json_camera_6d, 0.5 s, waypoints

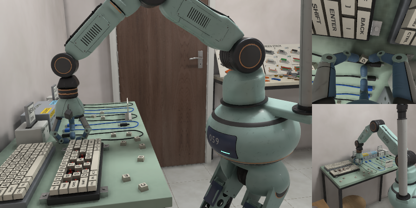R -275 123 865, 2 97 23, -97 -4 24, 26, tips 0 -21 133, 18 10 132, -18 10 133. Base. Camera 1173, -2 -97 -23
{"arm": {"position": [-0.275, 0.123, 0.865], "rotation": [-0.240, 0.226, -0.944, -0.971, -0.041, 0.237], "gripper": 0.026, "thumb": [0.000, -0.021, 0.133], "index": [0.018, 0.010, 0.132], "middle": [-0.018, 0.010, 0.133]}, "base": [0.000, 0.000, 0.000]}

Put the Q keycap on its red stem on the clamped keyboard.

{"arm": {"position": [-0.275, 0.128, 0.867], "rotation": [-0.240, 0.226, -0.944, -0.971, -0.042, 0.237], "gripper": 0.015, "thumb": [0.000, -0.018, 0.133], "index": [0.016, 0.009, 0.132], "middle": [-0.011, 0.006, 0.133]}, "base": [-0.001, 0.000, -0.001]}
